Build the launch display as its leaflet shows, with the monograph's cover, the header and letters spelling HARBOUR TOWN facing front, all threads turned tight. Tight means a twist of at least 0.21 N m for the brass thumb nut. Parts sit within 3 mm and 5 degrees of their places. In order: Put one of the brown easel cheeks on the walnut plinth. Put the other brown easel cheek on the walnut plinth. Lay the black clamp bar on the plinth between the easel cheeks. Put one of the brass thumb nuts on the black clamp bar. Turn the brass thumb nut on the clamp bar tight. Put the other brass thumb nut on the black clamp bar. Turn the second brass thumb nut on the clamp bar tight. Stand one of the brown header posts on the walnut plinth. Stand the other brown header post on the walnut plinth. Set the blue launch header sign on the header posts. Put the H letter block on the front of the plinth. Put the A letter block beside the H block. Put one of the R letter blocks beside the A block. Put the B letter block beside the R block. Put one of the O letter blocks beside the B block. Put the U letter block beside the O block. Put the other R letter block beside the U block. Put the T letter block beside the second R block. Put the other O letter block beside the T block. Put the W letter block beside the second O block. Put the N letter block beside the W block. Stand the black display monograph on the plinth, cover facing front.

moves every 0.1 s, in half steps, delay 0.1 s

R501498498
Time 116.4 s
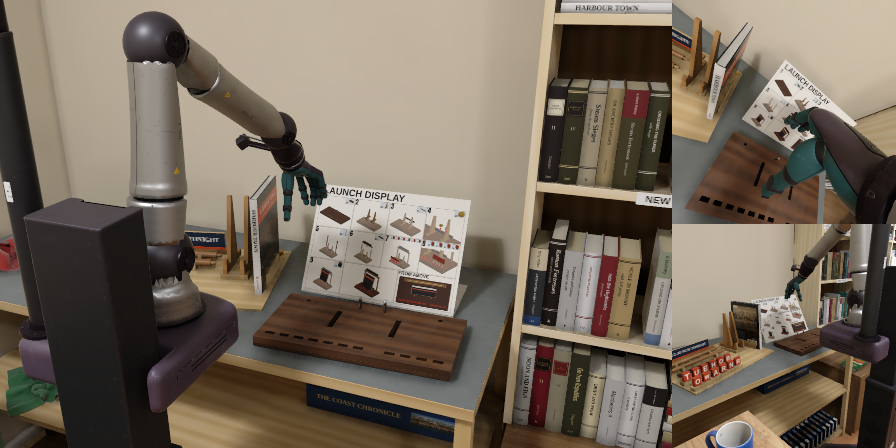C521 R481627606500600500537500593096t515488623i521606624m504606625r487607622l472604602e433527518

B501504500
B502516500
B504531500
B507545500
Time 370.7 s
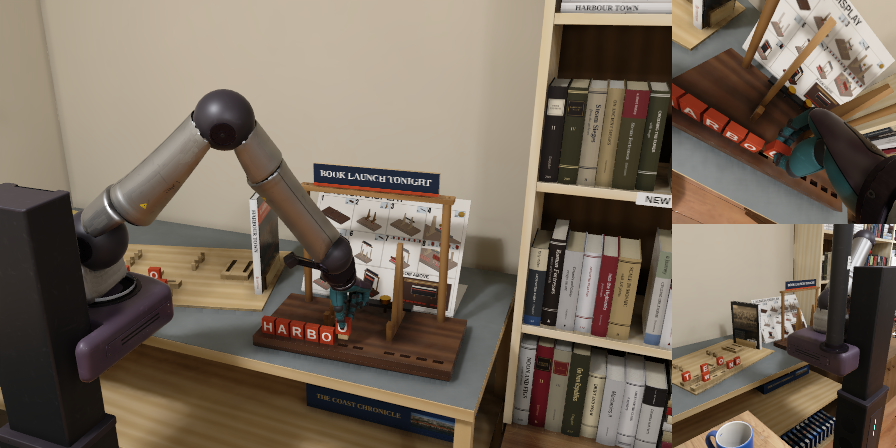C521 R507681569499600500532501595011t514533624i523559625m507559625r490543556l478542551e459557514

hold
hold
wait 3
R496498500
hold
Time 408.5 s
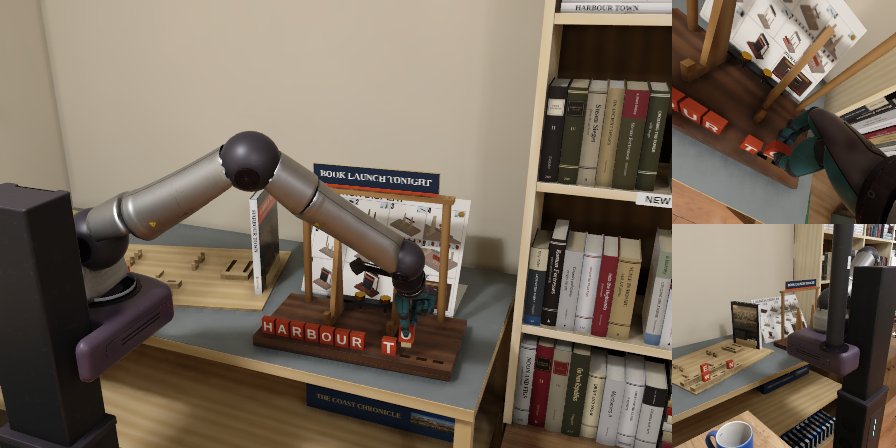C521 R541680558500600500532500595011t515534624i524559626m506560625r490542556l478541551e469574510

Rt503519493i498488495r500501500
hold
hold
hold
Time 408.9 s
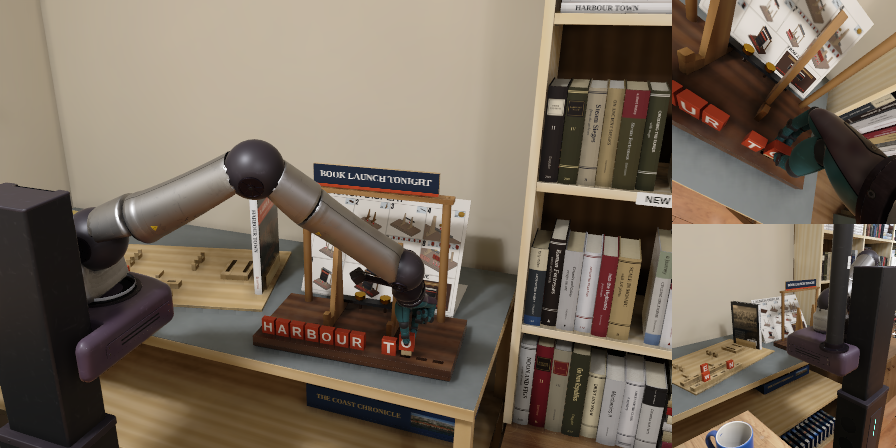C521 R541683558500600500533500595010t515534624i524558626m506560625r490542556l478541551e470576510

hold
R496498500
R494498499
hold
hold
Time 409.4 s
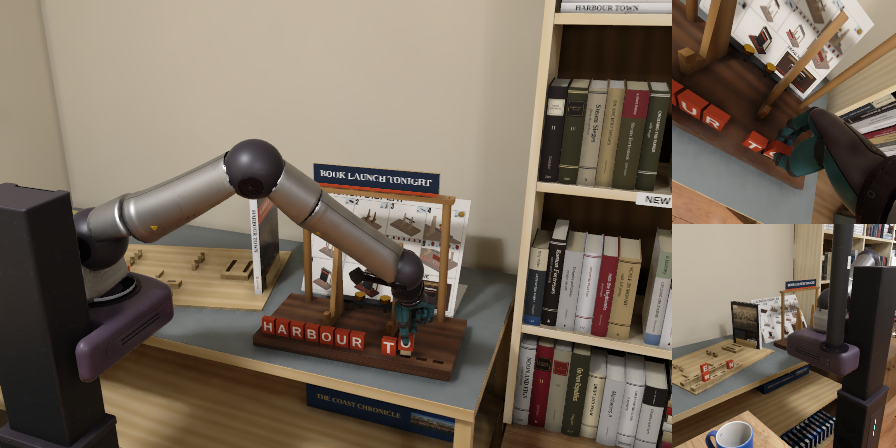C521 R541683558500600500533500595010t515534624i524558625m506560625r490543556l478541551e470576510

hold
R498498499502500501500
R499498502504506502500
R500500500506512501500
R500502500
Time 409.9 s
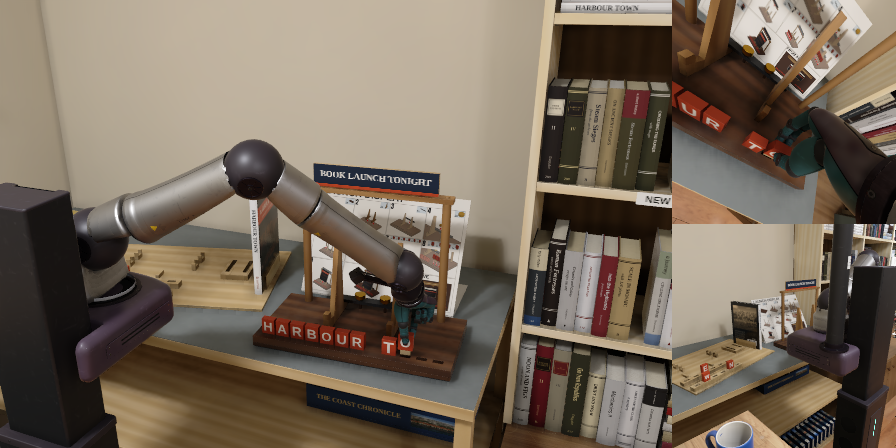C521 R541683558500600501534499594010t515534624i524558625m506560625r490543556l478541551e470576509

R498506499
R497508501
R497512501
R498512499
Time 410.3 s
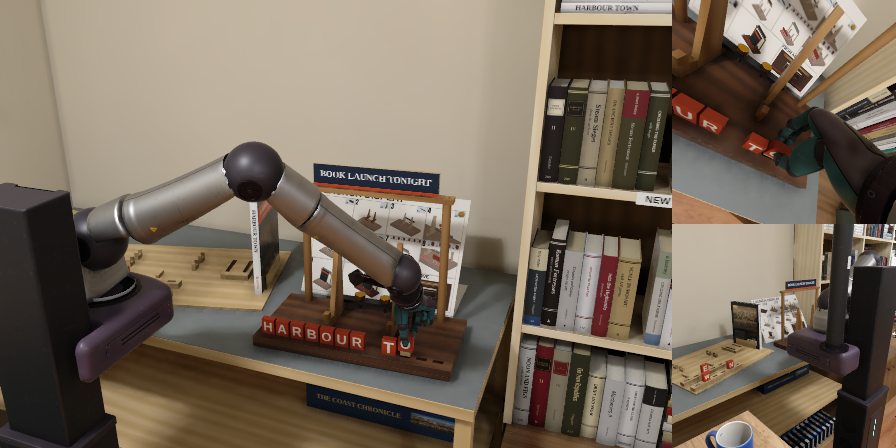C521 R541684558500600503537498593010t515534624i524558625m506560625r490543556l478541551e470577508

R498512499
R498512499
R497514501
R498512499t504519494
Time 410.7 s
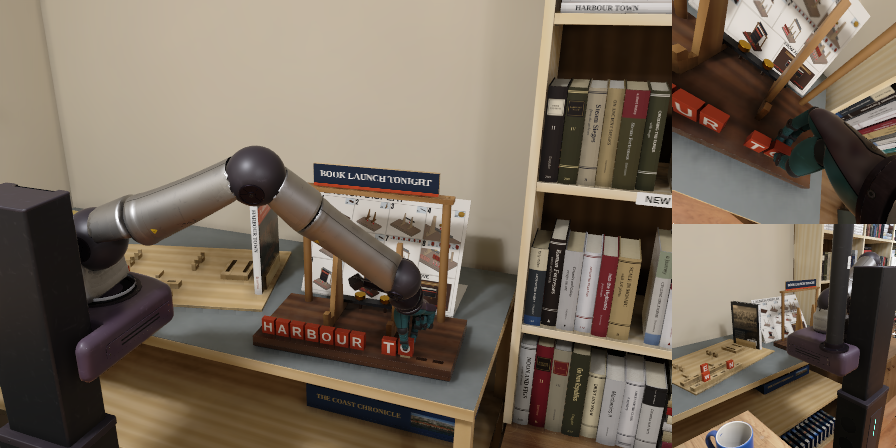C521 R541687558500600503537498593010t515533624i524558625m506560625r490543556l478541551e471578508

hold
R498502499
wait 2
Rt502513496i498492497m500494497
R496498498t500503499i500498499m500499499
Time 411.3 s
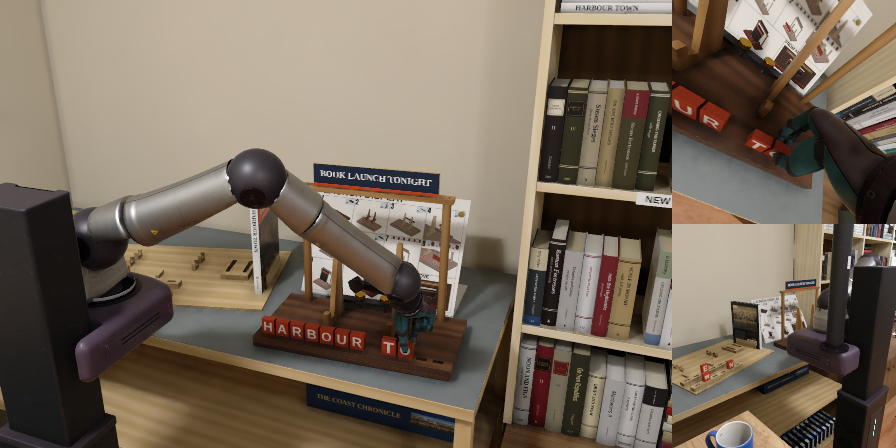C521 R541688558500600503537497593011t515533624i524558625m506560625r490543556l478541551e471579508

Rt500498500i500502500m500502500
R498494499t500496500i500503500m500504500
R497476501t500494500i500508500m500506500r500500501l500500501
R495454502t500491500i500511500m500509501r500500503l500500503
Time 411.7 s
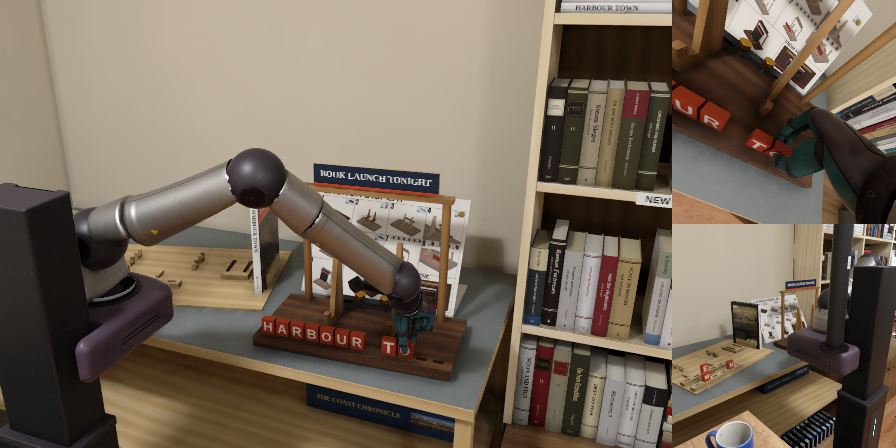C521 R541688558500600503537498593017t515530624i524561625m507563625r490543556l478541551e471579508

R478438509t500494500i500508500m500506501r500499503l500499503
R457438519r500498506l501498505
R425448535500498500500m500501500r500499504l500499503e463430509
R401462550500496500500r500500504l500500503
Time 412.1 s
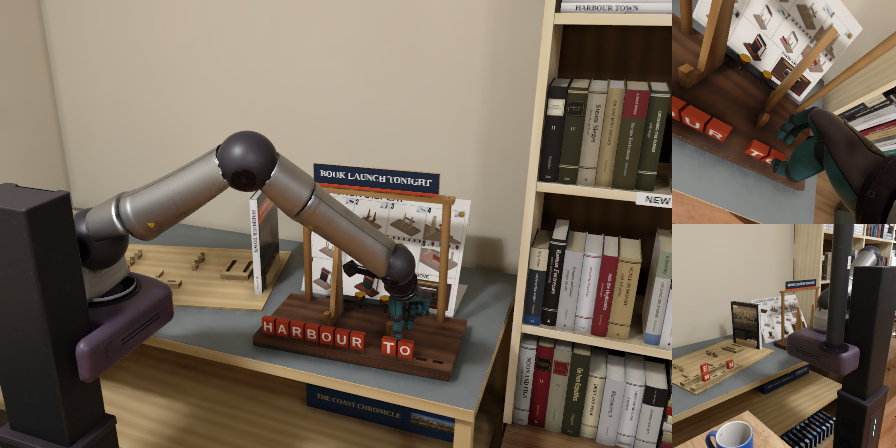C521 R537678560500600503537497593031t515523624i524570625m507570626r490541561l478540555e468572508

R381476558r500500502l500500502
R373488561500496500500r500500502
R370494562500496500500r500500502l501500501
R369498561499494502500r500500502l501500501
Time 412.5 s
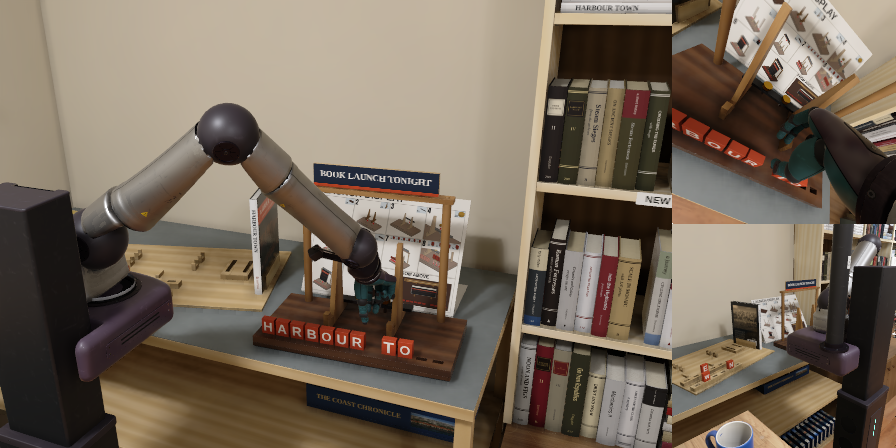C521 R518675570500600503536497593032t515523624i524570625m507570625r490541564l478540558e461561509

R368500563499494502500
R367500565499494502500r500499501
R370500564500494500500l500499501
R370500564500494500500
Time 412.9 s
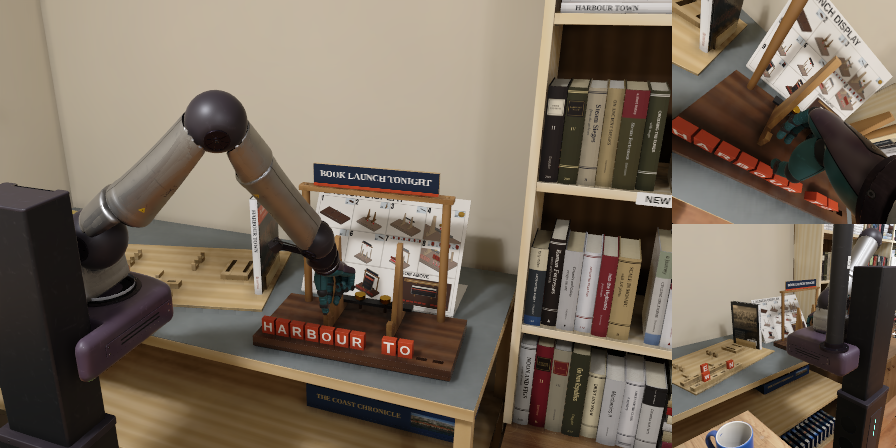C521 R496675581500600502533498595032t515523624i524570625m507570625r490541566l479540559e456556508

R370500564
R370500564500494500500
R370498564
R370498564500494500500e515512529
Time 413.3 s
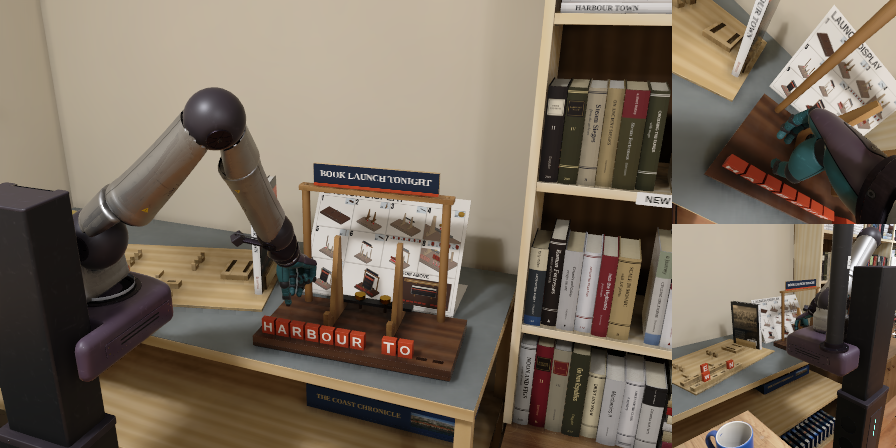C521 R474675591500600502530498595032t515523624i524570625m507570625r490540566l479539560e456555509

R370498564500494500500e521516539
R370500564500494500500e527520551
R370500564500494500500e531522566
R370500562500494500500e530524581
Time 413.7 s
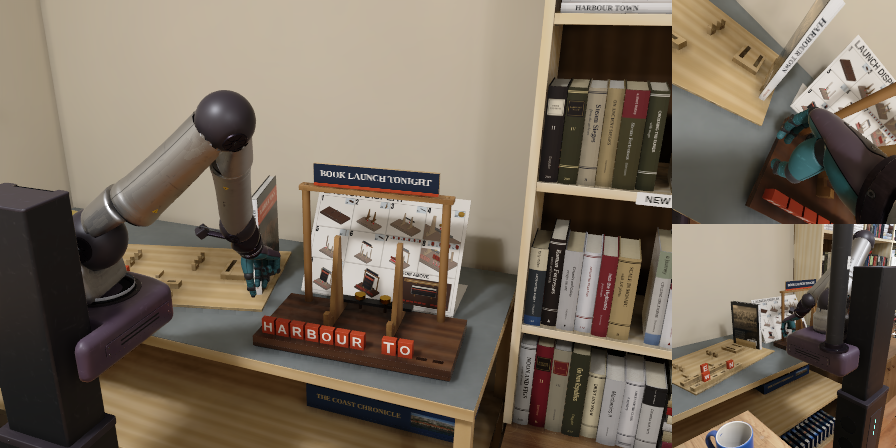C521 R453675602500600502527498596032t515523624i524570625m507570625r490540566l479539560e459557515

R369498561e526526594
R369496561500496500500e519526609
R368496558500494500500e509526620
R368496558e498526628
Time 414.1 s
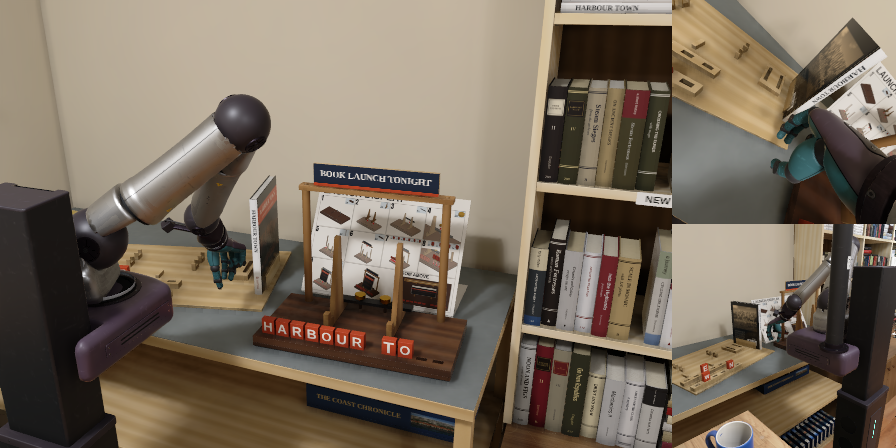C521 R431675613500600502524498597032t515523624i524570625m507570625r490540566l479539560e463561530

R367496556498494499500e487526633
R366496553e476526637
R365494550500494500500e461524637
R363494550e448524635
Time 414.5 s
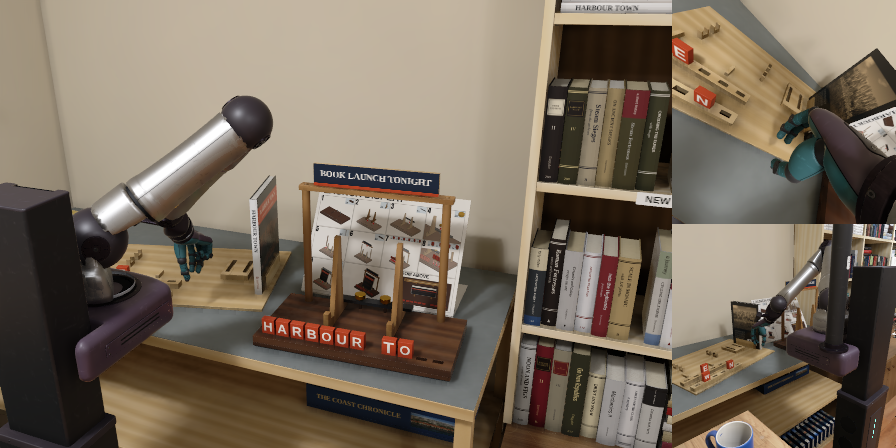C521 R409674623500600501521499598032t515523624i524570625m507570625r490540566l479539560e462566553

R364494548500494500500e436524629
R363494545e428524623
R364492543500496500500e420524615
R362492542500496500500e413524607
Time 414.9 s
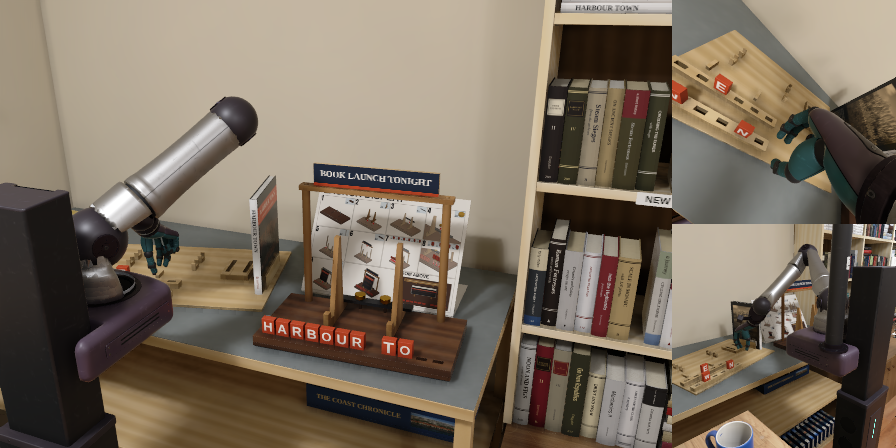C521 R386673631500600501518499598032t515523624i524570625m507570625r490540566l479539560e452570575

R363494541500496500500e406526599
R364496539500494500500e401530590
R364502539e398534584
R367510536500496500500e397540577
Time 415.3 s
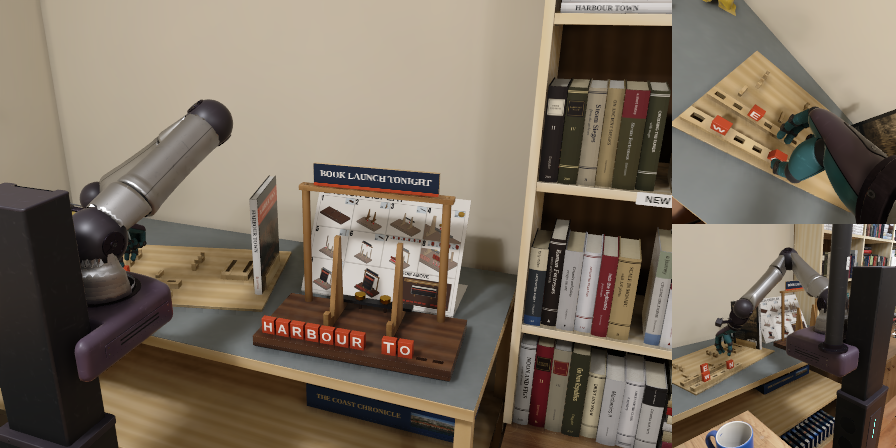C521 R362673639500600500516500599032t515523624i524570625m507570625r490540566l479539560e436574592

R382524532500496500500e404546567
R403536527
R437546516
R465550508
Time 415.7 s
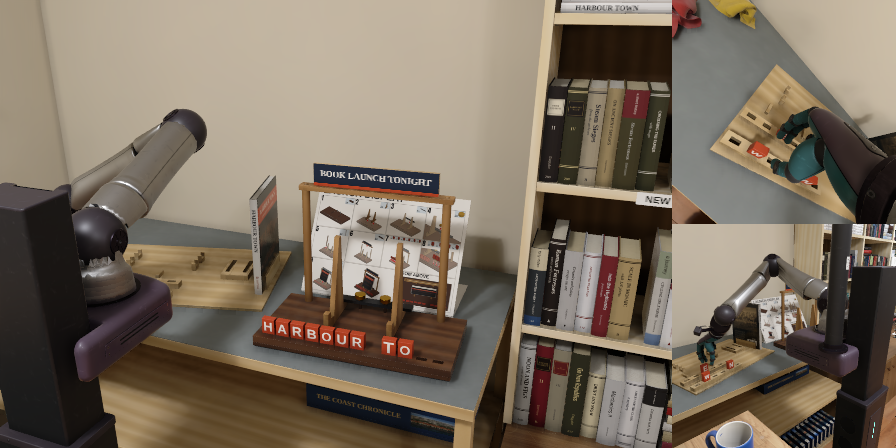C521 R343677644501600500514500599032t515523624i524570625m507570625r490540566l479539560e420581604

R488538501
hold
hold
hold
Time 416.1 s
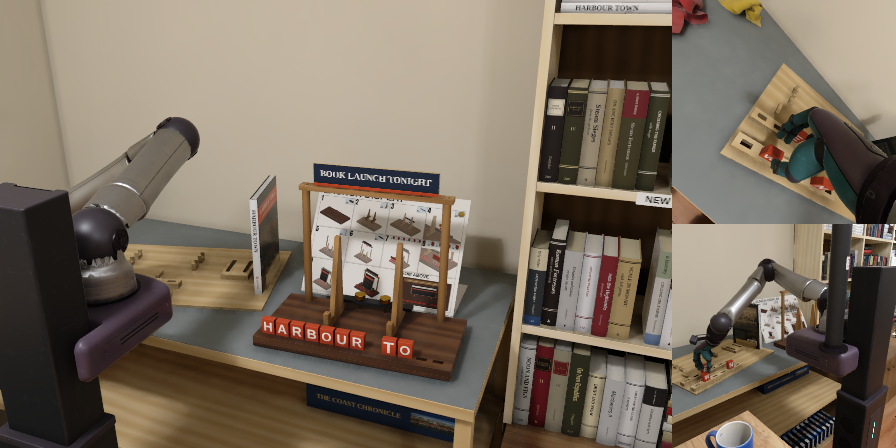C521 R340683645500600500514500599032t515523624i524570625m507570625r490540566l479539560e415586608

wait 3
R504498497
R504498495
hold
R502498496
hold
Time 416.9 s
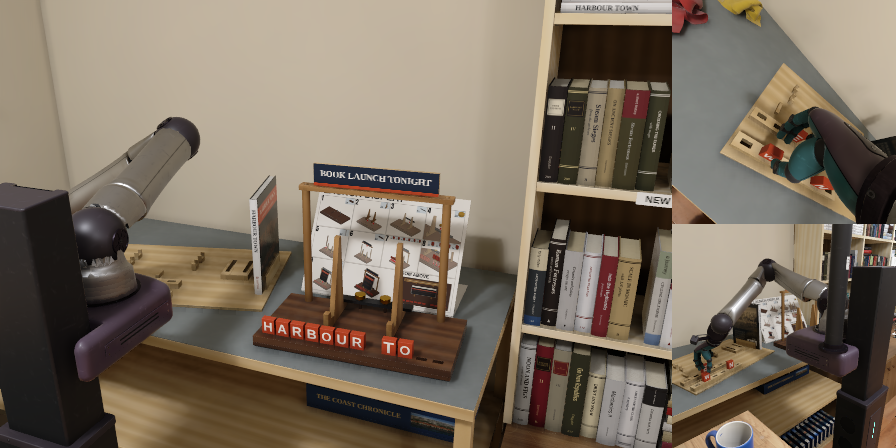C521 R340683645500600500514500599032t515523624i524570625m507570625r490540566l479539560e415586608

hold
R501512498t500505500i500495500m500495500
R501526498502498501500
R502534496t500505500i500495500m500495500
R502530496t500504500i500494500m500494500
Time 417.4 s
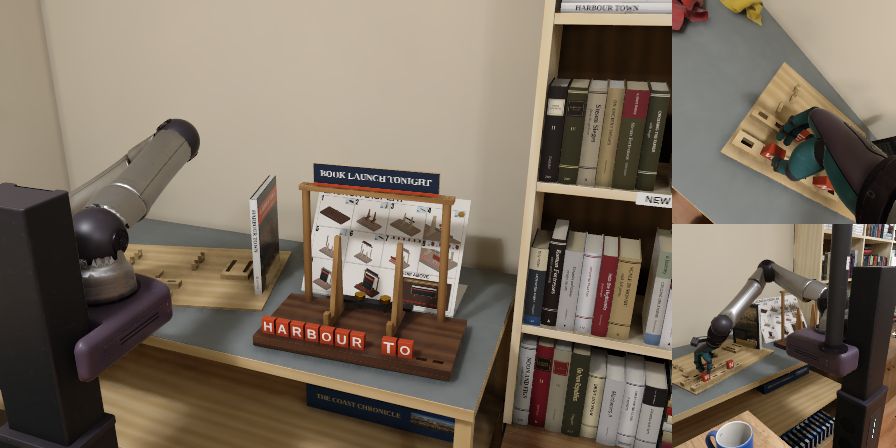C521 R340686645500600500513500599024t515527624i524566625m507566625r490540566l479539560e415587608

R502520496t500504500i500495500m500495500
Rt500504500i500494500m500494500e500514504
Rt500504500i500494500m500494500
Rt500499500i499494500m500497500
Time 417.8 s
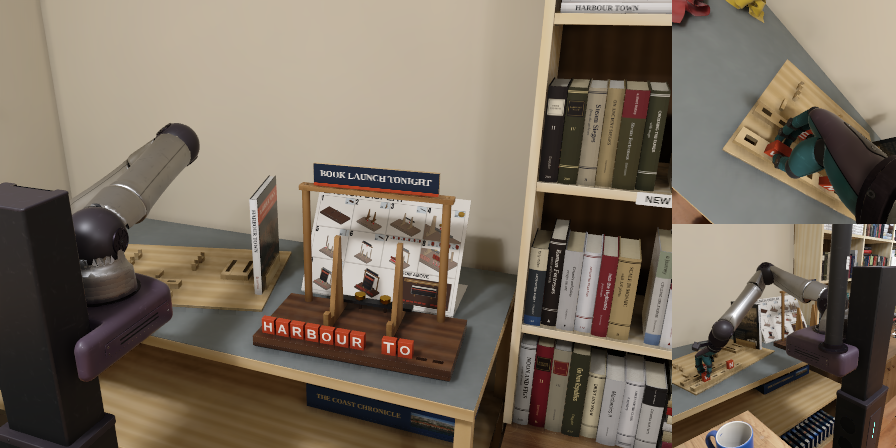C521 R340689645500600501513499599014t515531625i524560626m507560626r490540566l479539560e414590609

Rt501507498i499497499m499497498r500500499l500500499
R502496496t501516495i498495497m499495496r500500497l501500498
R502476496t502523492i498493496m499492496l501500497
R504452495t502520493i498491496r500500497
